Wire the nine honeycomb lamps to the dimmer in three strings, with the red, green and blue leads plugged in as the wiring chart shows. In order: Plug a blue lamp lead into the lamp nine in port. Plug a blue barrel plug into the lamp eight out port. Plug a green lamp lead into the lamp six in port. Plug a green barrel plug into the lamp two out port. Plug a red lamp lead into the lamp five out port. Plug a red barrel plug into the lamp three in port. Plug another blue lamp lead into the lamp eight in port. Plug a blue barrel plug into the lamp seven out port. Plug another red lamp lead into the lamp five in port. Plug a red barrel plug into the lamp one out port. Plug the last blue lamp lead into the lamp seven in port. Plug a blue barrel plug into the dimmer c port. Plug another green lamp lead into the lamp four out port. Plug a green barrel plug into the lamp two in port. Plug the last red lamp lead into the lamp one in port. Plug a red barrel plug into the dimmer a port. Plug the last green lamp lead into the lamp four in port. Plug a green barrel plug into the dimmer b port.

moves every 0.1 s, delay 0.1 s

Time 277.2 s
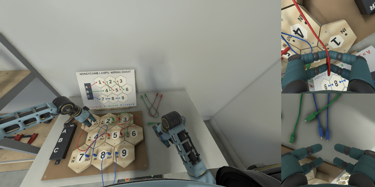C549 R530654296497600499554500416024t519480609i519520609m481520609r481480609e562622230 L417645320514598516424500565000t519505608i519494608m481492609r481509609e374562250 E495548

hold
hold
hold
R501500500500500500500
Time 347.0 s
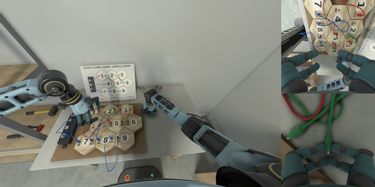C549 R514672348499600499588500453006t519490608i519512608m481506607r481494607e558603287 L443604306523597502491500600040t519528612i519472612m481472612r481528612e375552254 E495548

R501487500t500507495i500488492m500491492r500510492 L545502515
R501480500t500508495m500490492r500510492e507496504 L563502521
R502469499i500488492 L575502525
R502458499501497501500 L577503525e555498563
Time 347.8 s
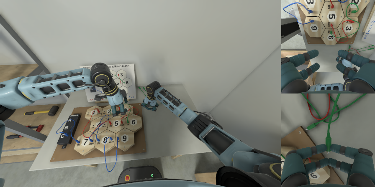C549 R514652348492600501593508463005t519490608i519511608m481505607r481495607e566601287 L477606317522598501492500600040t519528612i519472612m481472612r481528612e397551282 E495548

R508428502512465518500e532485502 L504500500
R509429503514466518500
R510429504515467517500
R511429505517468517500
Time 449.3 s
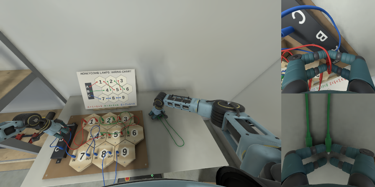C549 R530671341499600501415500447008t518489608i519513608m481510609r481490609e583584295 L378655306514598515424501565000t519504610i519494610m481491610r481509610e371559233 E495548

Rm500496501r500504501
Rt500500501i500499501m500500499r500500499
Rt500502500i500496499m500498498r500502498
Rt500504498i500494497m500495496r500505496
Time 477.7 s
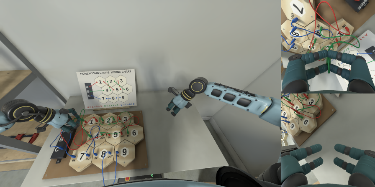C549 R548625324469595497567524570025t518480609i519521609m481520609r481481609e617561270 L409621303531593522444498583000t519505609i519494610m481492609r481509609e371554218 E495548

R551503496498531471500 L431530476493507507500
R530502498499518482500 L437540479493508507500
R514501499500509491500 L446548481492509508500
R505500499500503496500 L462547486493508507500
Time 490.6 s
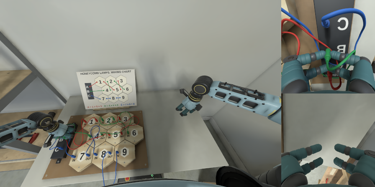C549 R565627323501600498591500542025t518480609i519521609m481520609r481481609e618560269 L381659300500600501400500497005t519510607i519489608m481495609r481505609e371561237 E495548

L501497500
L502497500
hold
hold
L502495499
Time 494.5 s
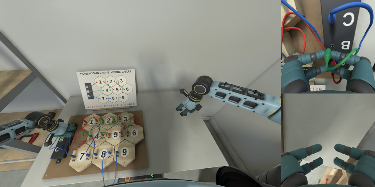C549 R565627323501600498591500542025t518480609i519521609m481520609r481481609e618560269 L384657302505600505400505497005t519510607i519489608m481495609r481505609e370560235 E495548

L496497495
L494498493t500488490i500518483m500519480r500481480
L494499492t500489491i500517484m500518482r500482482
L495499494
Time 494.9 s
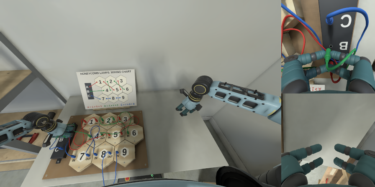C549 R565627323501600498591500542025t518480609i519521609m481520609r481481609e618560269 L382656300505600505400505497005t519510607i519489608m481495609r481505609e370560234 E495548

Li500517485
hold
hold
hold
L500499499501500499500
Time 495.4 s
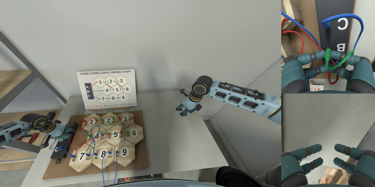C549 R565627323501600498591500542025t518480609i519521609m481520609r481481609e618560269 L381656300505600505400505497005t519510607i519489608m481495609r481505609e370559233 E495548

L499499498502500498500
L499501498
L500502499
L500503499
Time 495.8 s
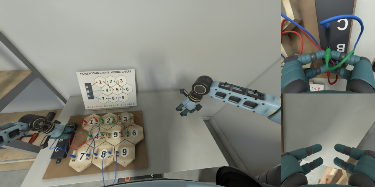C549 R565627323501600498591500542025t518480609i519521609m481520609r481481609e618560269 L381656299507600507400507497005t519510607i519489608m481495609r481505609e370559232 E495548

L500503499
L500505499
L500506499
L500509499t500488490i500518483m500520480r500480480
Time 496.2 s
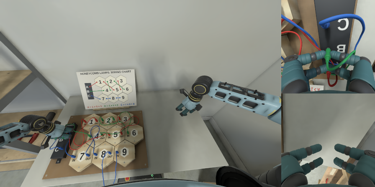C549 R565627323501600498591500542025t518480609i519521609m481520609r481481609e617560269 L381657300507600507400507497005t519510607i519489608m481495609r481505609e370559233 E495548

L500511499i500519482m500520479r500480479
L500513499t500488490
L500514499t500488491
L500513499
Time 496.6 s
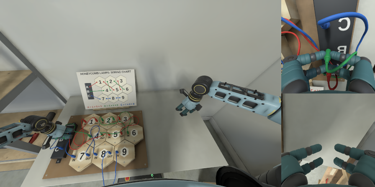C549 R565627323500600498591500542025t518480609i519521609m481520609r481481609e617560269 L381660300507600507400507497004t519509606i519489607m481495609r481505609e370560235 E495548

hold
L500506499
L500502499
L500498499
L500495499
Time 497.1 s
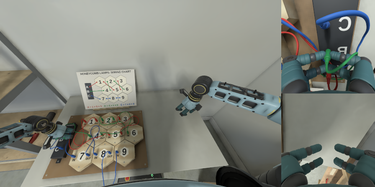C549 R565627323501600498591500542025t518480609i519521609m481520609r481481609e617560270 L381660300507600506400507497004t519509605i519489606m481495609r481505609e370561235 E495548

L500495499
hold
L500496499
hold
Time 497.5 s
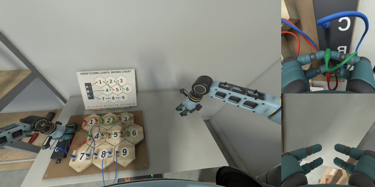C549 R565626323501600498591500542025t518480609i519521609m481520609r481481609e618560269 L381659299507600507400507497005t519509607i519488608m481495609r481505609e370560233 E495548

hold
L500498499t500488491i500519483m500520480
L500499499t500495503i500513497m500513495r500487495
Lt500515518i500491516m500487516r500513516
Lt500529521i500475520m500466520r500534520
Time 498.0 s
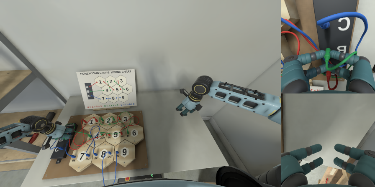C549 R565627323501600498591500542025t518480609i519521609m481520609r481481609e617560269 L381658300507600507400507497008t519512615i519487614m481494615r481506615e370560233 E495548

Lt500533516i500467517m500466515r500534515
Lt500532510i500468510m500471508r500538509
L496508499t500531506i500475504r500534504
L494509499t499532503i500482501r500530500
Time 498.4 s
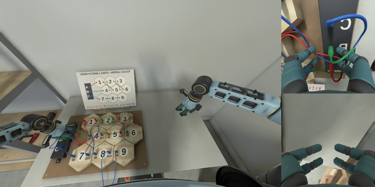C549 R564627323500600498591501542025t518480609i519521609m481520609r481481609e615560270 L380656301505600507400505497060t519531630i519455632m481459631r481538631e368560234 E495548

L494506499t499531500r500525498
L494501499t499519500i500491499m500501500r500510499
L495492501t500495499i500511500m500511500r500485500
L497479502t500472498i500531499m500527497r500466497
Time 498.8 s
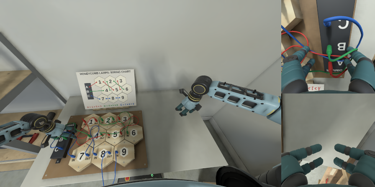C549 R565627323501600498591500542025t518480609i519521609m481520609r481481609e617560269 L381655300505600507400505497088t518551631i519447632m481459631r481548632e370559232 E495548

L500470503t500462493i500549491m500542488r500452488
L502464502t500471490i500544488m500537484r500458485
L502462501t500517502i500483500m500475503r500522502
L501462500m500462508
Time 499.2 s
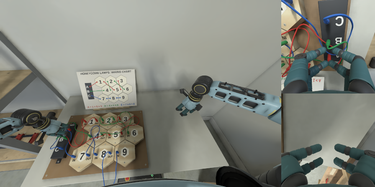C549 R565626323501600498591500542025t518480609i519521609m481520609r481481609e618560269 L381646301507600507400507497008t518515624i519491626m481494622r481507623e370557229 E495548

L500463498
L501463496
L502459495e501497487
L504455495e500498487
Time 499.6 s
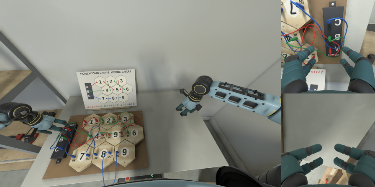C549 R565626323501600498591500542025t518480609i519521609m481520609r481481609e618560269 L381631301507600507400507497070t518543631i519457631m481457631r481543631e370554223 E495548

L508452495e500499489
L513452495e500498492
L520455495e500498496
L524459495e500498499
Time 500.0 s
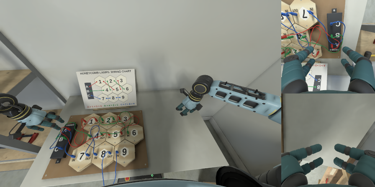C549 R565626323501600498591500542025t518480609i519521609m481520609r481481609e618560269 L384617299507600507400507497071t518544631i519456631m481456631r481544631e370553220 E495548

L524469496e499499502
L520478497e499500503
L513488498e500501503
hold
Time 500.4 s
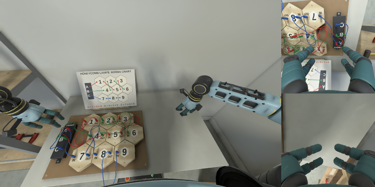C549 R565626323501600498591500542025t518480609i519521609m481520609r481481609e617560269 L391607298506600507400507497071t518544631i519456631m481456631r481544631e370553220 E495548

hold
hold
hold
hold
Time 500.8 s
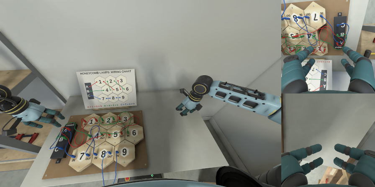C549 R565626323501600498591500542025t518480609i519521609m481520609r481481609e618560269 L392606298507600507400507497071t518544631i519456631m481456631r481544631e370553220 E495548

hold
hold
hold
hold
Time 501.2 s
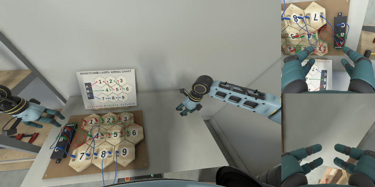C549 R565626323501600498591500542025t518480609i519521609m481520609r481481609e618560269 L392606298507600507400507497071t518544631i519456631m481456631r481544631e370553220 E495548

done
